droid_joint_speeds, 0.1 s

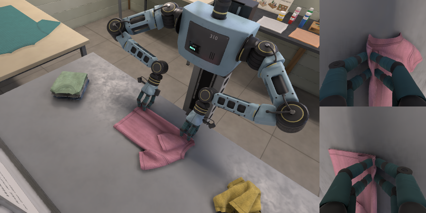R joints 66 49 -104 136 -155 83 96, 375 -127 23, 50 0 -86, -86 0 -50, 0, tips 18 -6 131, 19 10 130, -19 9 131, -19 -7 132. L joints 73 52 -111 138 -154 79 99, 372 144 24, 50 0 -87, 87 1 50, 0, tips 18 1 130, 19 -15 129, -19 -7 128, -19 9 128. Torso joints 679. Base. Camera 888 328 787, -56 -38 -74, -64 77 9

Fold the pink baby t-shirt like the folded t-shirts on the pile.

[0.00, 0.00, 0.00, 0.00, 0.00, 0.00, 0.00, 1.00, 0.000, -0.160, 0.130, 0.000, 0.165, 0.210, 0.000, 0.165, 0.220, 0.000, -0.170, 0.230, 0.00, 0.00, 0.00, 0.00, 0.00, 0.00, 0.00, 1.00, 0.000, 0.165, 0.135, 0.000, -0.155, 0.195, 0.000, -0.165, 0.195, 0.000, 0.160, 0.185, 0.000, 0.000, 0.000, 0.00]
